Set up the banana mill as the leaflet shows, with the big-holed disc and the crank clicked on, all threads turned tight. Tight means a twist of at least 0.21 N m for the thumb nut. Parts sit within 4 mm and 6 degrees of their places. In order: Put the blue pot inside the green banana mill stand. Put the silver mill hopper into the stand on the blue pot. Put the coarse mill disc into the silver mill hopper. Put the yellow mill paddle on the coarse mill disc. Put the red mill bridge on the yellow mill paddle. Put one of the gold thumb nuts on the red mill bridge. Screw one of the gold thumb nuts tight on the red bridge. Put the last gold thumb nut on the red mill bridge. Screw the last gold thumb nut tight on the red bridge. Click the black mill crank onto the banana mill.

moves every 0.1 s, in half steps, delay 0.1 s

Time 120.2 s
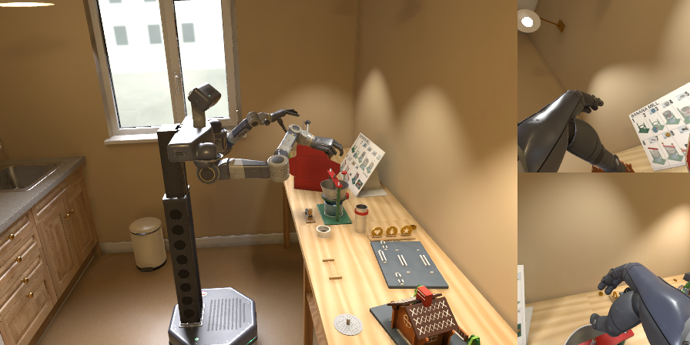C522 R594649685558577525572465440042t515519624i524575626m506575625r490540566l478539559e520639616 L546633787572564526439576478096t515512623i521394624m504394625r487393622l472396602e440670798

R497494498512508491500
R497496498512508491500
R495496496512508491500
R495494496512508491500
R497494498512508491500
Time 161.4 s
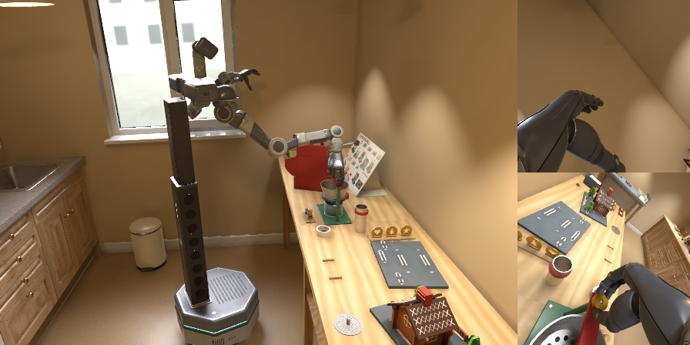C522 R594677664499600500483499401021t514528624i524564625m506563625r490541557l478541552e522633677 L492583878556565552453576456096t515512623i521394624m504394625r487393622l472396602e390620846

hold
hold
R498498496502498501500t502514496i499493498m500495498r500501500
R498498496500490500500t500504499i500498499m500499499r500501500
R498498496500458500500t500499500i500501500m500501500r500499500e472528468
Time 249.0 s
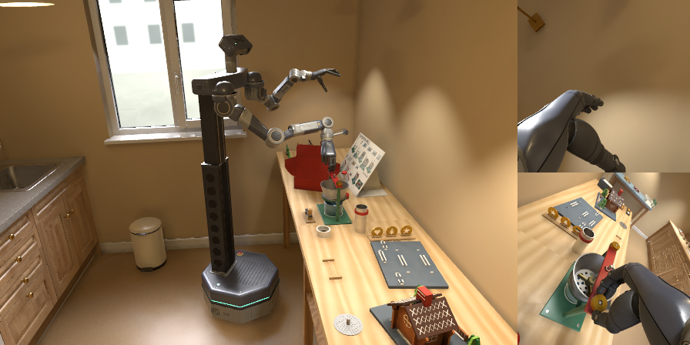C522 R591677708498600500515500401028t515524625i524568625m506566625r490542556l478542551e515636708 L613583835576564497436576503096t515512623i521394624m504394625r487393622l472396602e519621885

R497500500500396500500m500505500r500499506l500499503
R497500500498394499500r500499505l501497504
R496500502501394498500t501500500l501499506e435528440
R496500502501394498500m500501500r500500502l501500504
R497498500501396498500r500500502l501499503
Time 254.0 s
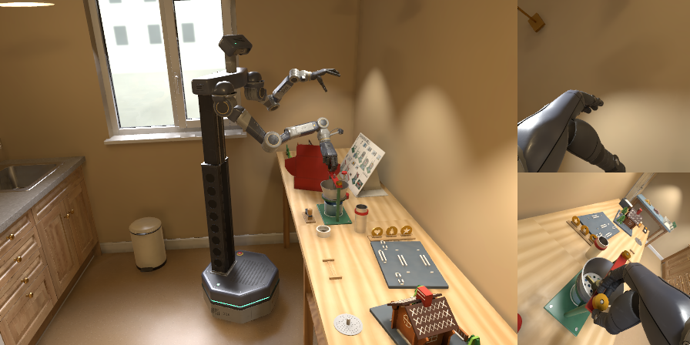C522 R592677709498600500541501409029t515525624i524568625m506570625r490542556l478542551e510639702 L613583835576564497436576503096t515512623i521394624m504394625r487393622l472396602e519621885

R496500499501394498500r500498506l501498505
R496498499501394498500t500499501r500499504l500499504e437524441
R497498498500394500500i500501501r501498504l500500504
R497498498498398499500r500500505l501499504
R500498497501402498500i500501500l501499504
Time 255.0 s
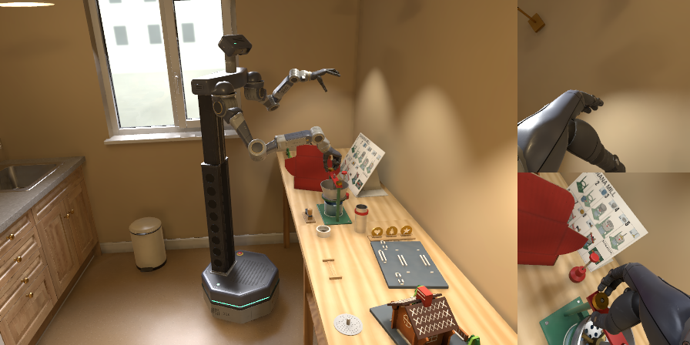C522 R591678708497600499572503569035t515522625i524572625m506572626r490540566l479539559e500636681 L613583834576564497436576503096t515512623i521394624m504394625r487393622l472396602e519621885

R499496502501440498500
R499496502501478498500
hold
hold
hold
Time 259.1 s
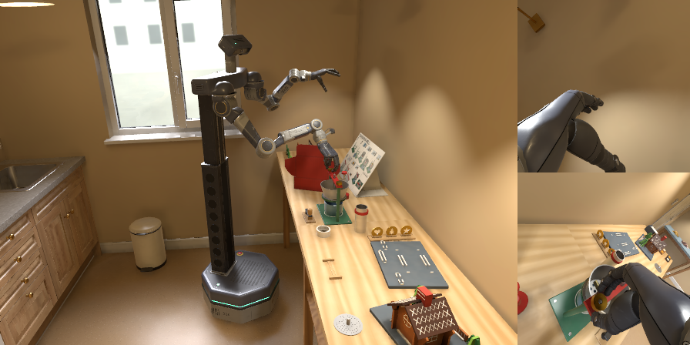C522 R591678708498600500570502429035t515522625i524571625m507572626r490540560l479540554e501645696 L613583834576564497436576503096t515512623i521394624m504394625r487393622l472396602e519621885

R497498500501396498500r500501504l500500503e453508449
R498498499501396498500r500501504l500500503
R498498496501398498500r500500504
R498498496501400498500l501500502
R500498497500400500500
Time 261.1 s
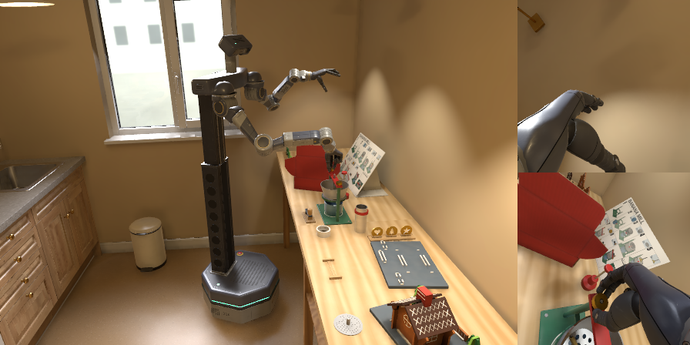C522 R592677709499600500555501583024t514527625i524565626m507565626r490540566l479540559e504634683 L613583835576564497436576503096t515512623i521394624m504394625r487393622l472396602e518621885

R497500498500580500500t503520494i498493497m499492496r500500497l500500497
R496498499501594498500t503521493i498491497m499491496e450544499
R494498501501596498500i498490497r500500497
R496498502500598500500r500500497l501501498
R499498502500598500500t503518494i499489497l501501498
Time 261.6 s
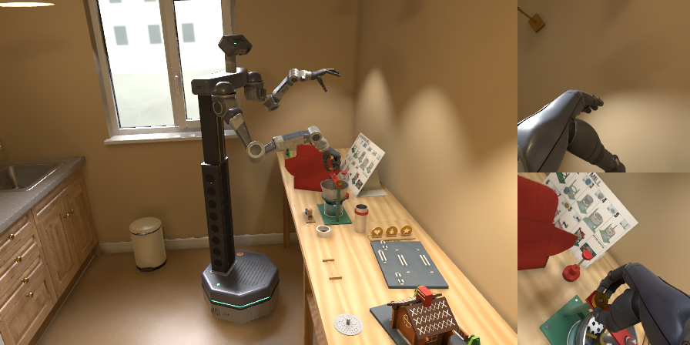C522 R591678708498600500595502531021t514530624i524566625m506565625r490540563l479540556e494643684 L613583834576564497436576503096t515512623i521394624m504394625r487393622l472396602e518621885

R499498502500600500500m500491497r500500497l501501498
R497498500500604500500t503519494l500500498e540496543
R497498500500606500500r500501497l500500498
R500498500499606502500
R500498500500606503500l500501498
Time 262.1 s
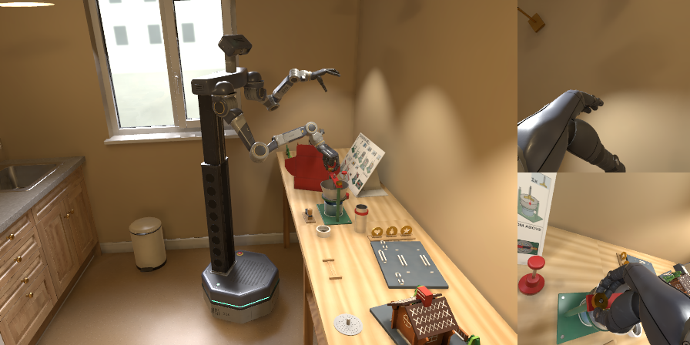C522 R591678708499600501574501432021t514529624i524565625m506564625r490541558l479541553e503644698 L613583835576564497436576503096t515512623i521394624m504394625r487393622l472396602e519621885

R498498499500606503500
R498498499499600502500r499501499e574440567
R498498499499592502500
R498496499500580503500
R497496498502546501500t505520494r500501499
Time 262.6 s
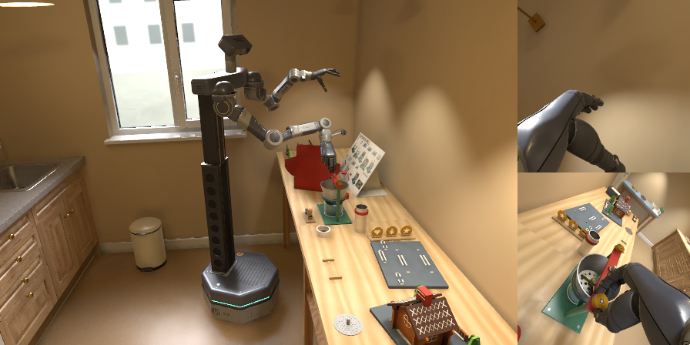C522 R592678708499600500491499400021t513529624i524564625m506564625r490542557l478542551e521629715 L613584835576564497436576503096t515512623i521394624m504394625r487393622l472396602e519621885

R496498499502516501500
hold
hold
R497496498500498500500t504514496i498494498m500494497
R497496498500490500500t501504499i500498499m500498499
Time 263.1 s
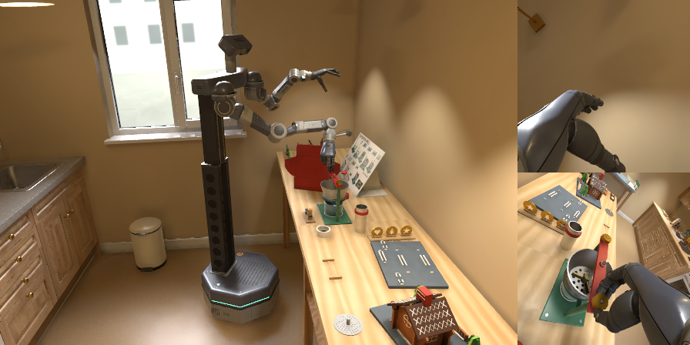C522 R591677708499600500478500402021t513529624i524564625m506564625r490542556l478542551e522628717 L613583835576564497436576503096t515512623i521394624m504394625r487393622l472396602e519621885

R497498498502462501500t500499500i500501500m500501500
R497498498502432501500t500498500i501502500m500503500
R496498499502412501500t500497500i500503500m500504500e446554436
R496500499500402500500t500497500i500505500m500505500r500500501
R494500501500396500500t501496500m500505500r500498503l501498503
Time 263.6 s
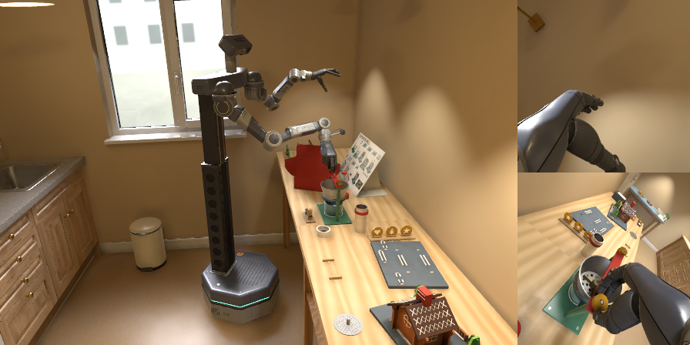C522 R592677708498600500532501405028t513525624i524567625m506568625r490542556l478542551e510640703 L613584835576565497436576503096t515512623i521394624m504394625r487393622l472396602e519621885

R494498501500394500500t501496500r500498506l500498505
R497498500500394500500t501498500i500502500r500499504l500499504e440522444
R497498500501394498500t501500500r500500503l500500502
R498498499501396498500i499501500r500500502l500500502
R497500498501398498500r500500502
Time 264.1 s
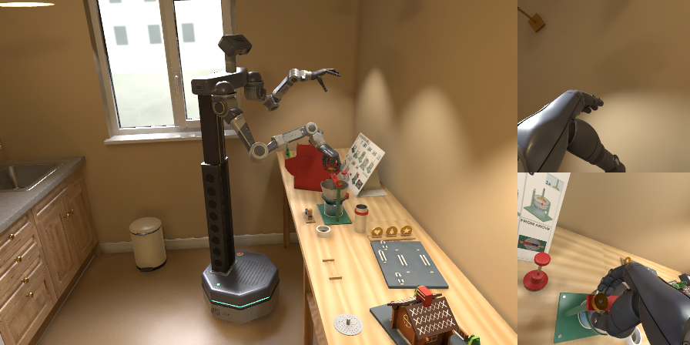C522 R591678709498600500597502476036t515521624i524572625m506572625r490541562l478540556e494646689 L613583835576564497436576503096t515512623i521394624m504394625r487393622l472396602e519621885

R497498498500400500500r500500502
R498498496500402500500r500500502l501500502
R500498497503404500500r500500502
R498498499502402501500r500500502
R499498502502408501500l500500501
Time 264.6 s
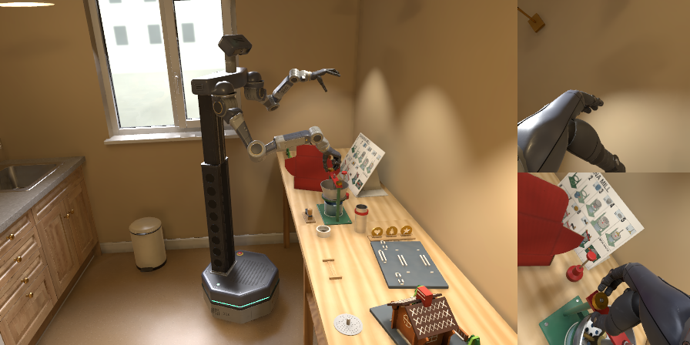C522 R591678708498600499583502556035t515522624i523572625m506572625r490540565l479540558e497640683 L613583834576564497436576503096t515512623i521394624m504394625r487393622l472396602e519621885

R499496502501444498500
R497496500501482498500
hold
hold
hold
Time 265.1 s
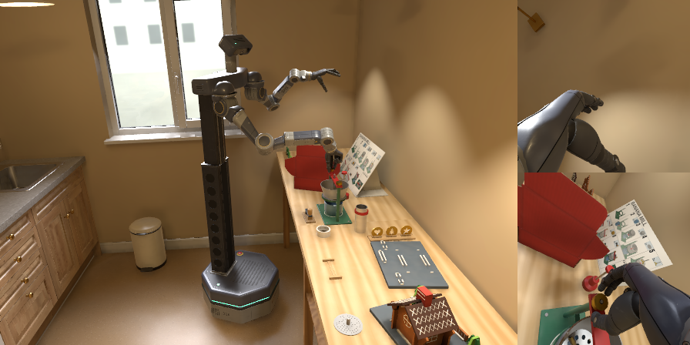C522 R592678709498600500552501586035t515522624i523572625m506572625r490540566l478539559e506632683 L613583835576564497436576503096t515512623i521394624m504394625r487393622l472396602e518621885

hold
R498500499500502500500t500505500i500496500m500495500
hold
R497498500500504500500m500495500
R496498499500504500500t500504500i500496500m500495500
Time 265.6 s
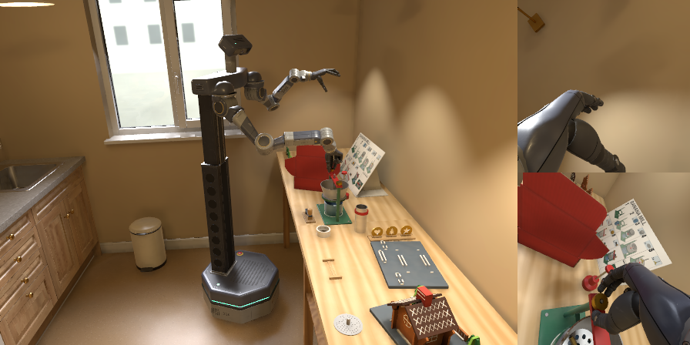C522 R592678709498600500553501585027t515526624i523569625m506568625r490540566l478539559e505632683 L613584835576565497436576503096t515512623i521394624m504394625r487393622l472396602e518621885

R496498499500504500500t500504500m500495500
R496498499500510500500t500501500i500496500m501500500
R496500499500544500500t501504499i500499500m500498499e469524488
R496500499500580500500t502512497i499496499m500494497r500500498l501500498
R496498499501594498500t502519494i499493498m499490496r500500497
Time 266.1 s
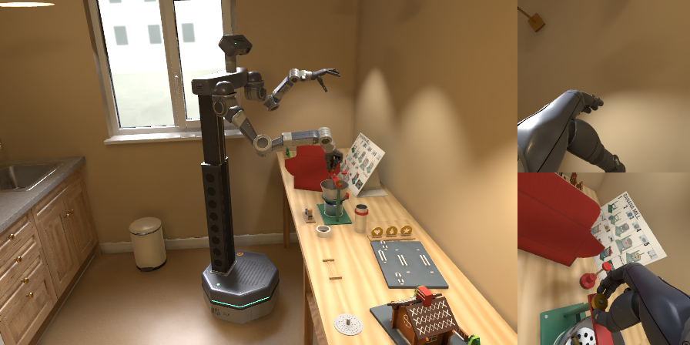C522 R592678708498600500572502569024t514527624i524566625m506566625r490540566l478539559e499638682 L613584835576565497436576503096t515512623i521394624m504394625r487393622l472396602e518621885

R496496502501596498500t503519494i499492497l501500497
R496496502500598500500t503519494i499490497m500490496r500500497
R499496502500598500500r500500497l500500498
R499496502500600500500t504517495l500500498
R499496502500604500500r500500497l500500498e540496543
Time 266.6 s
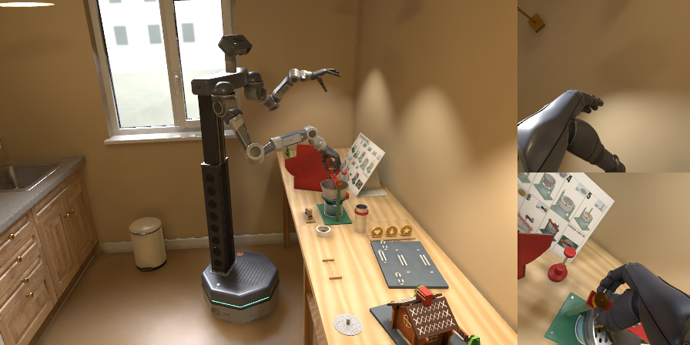C522 R591678708498600501599502485021t514530624i524566625m506564625r490540561l479540556e495646689 L613583834576564497436576503096t515512623i521394624m504394625r487393622l472396602e519621885

R499496502497606500500
R500496500497606500500m499491497r500501497l500501498
R500496500499606502500
R500496500499606502500e577450567
R501496498499600502500t504519494r499501498l500501498
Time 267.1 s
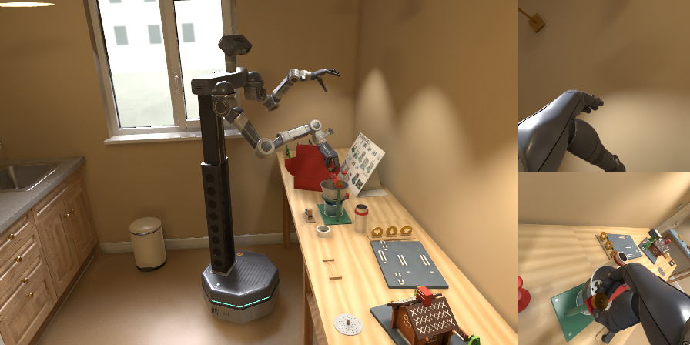C522 R591678708498600501551501414021t514529624i524565625m506564625r490541558l479540553e507642701 L613583835576564497436576503096t515512623i521394624m504394625r487393622l472396602e519621885

R501496498500592500500
R500496497500578500500
R498496499499546502500t505520494i499492498r500502499
hold
hold
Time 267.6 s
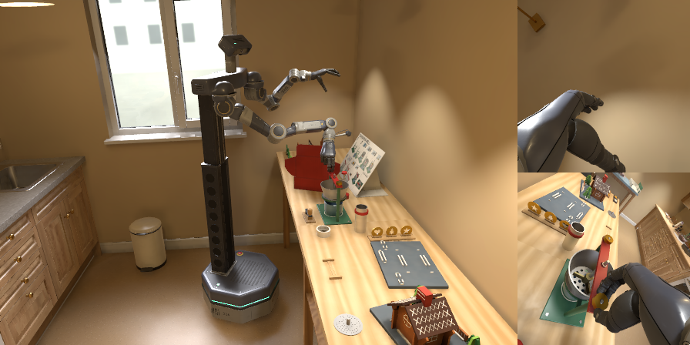C522 R592678708498600499478499402021t513529624i524565625m506564625r490543556l478541551e522627717 L613583835576564497436576503096t515512623i521394624m504394625r487393622l472396602e519621885

hold
R497498498500500500500
hold
hold
hold
R497496498502498501500t505516496i499493498m500493498
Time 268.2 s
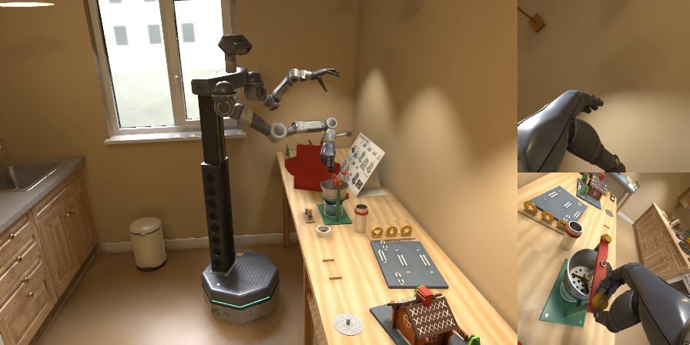C522 R591678708499600499478499402021t514529624i524565625m506564625r490543556l478541551e522628717 L613583835576564497436576503096t515512623i521394624m504394625r487393622l472396602e519621885

R500496497502492501500t502506498i499497499m500497499
R500496497500462500500t500499500i500501500m500501500
R500496497501432498500t500498500i500502500m500502500
R497498498503412500500t500498500i500504500m500503500
R496498499500400500500t500497500i500505500m500504500
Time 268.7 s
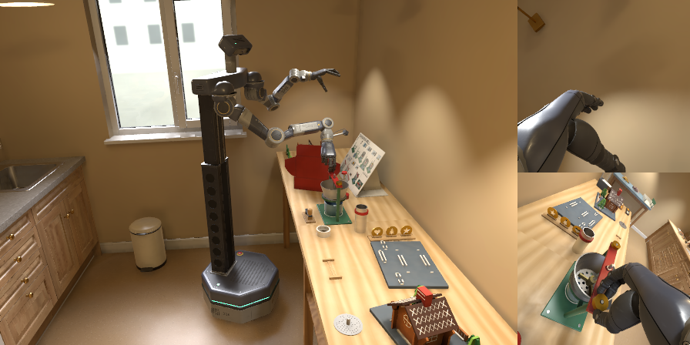C522 R592677708499600500505500400025t514526624i524566625m505566625r490543556l478541551e517634711 L613584835576565497436576503096t515512623i521394624m504394625r487393622l472396602e519621885

R494500501500396500500t500496500m500506500r500499502l501498502e433544433
R494500501500394500500r500498506l501498505
R494500501500394500500t501498500i500501500m501503500r500498504l500499504
R497500500500394500500r500499506l500499503e449512448
R498498499500396500500t501500500r500499505l500500502
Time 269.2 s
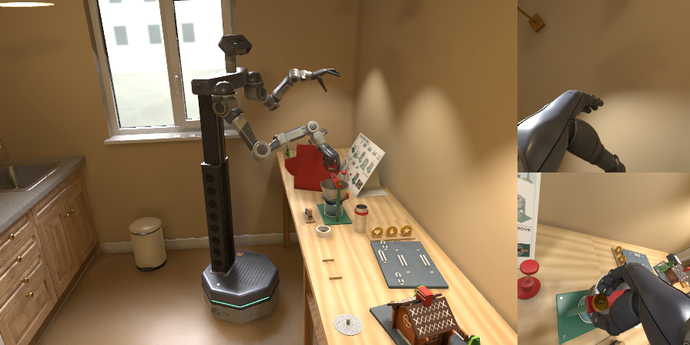C522 R592678709498600500590502456035t514521624i524571625m506572625r490541560l478540555e497646691 L613583835576564497436576503096t515512623i521394624m504394625r487393622l472396602e519621885

R497498498501398498500r500499505
R497500498501400498500r500500502l501500502
R497498498501402498500r500500501
R497498498502402501500l500500502
R497498498502402501500l500500502
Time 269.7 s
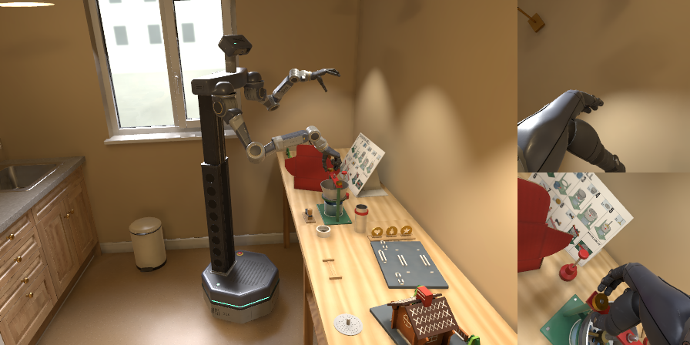C522 R591678709498600499588502548035t515521624i524571625m506572625r490540566l479539558e497640682 L613583834576564497436576503096t515512623i521394624m504394625r487393622l472396602e519621885

R500498500502410501500
R500496500503444500500
hold
hold
hold
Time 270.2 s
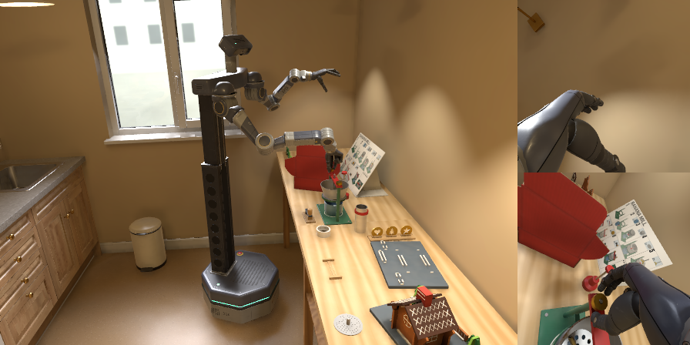C522 R592678709498600500551501586035t515521624i524571625m506572625r490540566l479539559e506632683 L613584835576565497436576503096t515512623i521394624m504394625r487393622l472396602e519621885

hold
Rt500501500m500499500
Rt500505500i500496500m500495500
hold
Rt500505500i500496500m500495500
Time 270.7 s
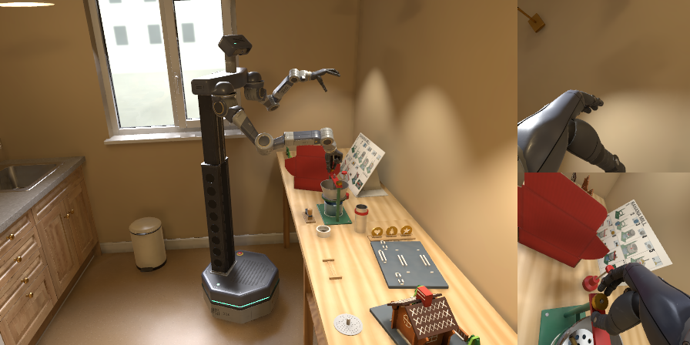C522 R592678708498600500552501586033t515523624i524571625m506571625r490540566l479539559e506632683 L613583835576564497436576503096t515512623i521394624m504394625r487393622l472396602e519621885

Rt500504500i500496500m500495500
Rt500501500i500496500m500495500
Rt500499500i500496500m500499500
Rt501510498i499497499m500495498
Rt503526492i498490497m499488495r500500498l500500498
Rt505539483i498483494m499481491r500500497l501500497
R496498499t504535485i498484495m499482492
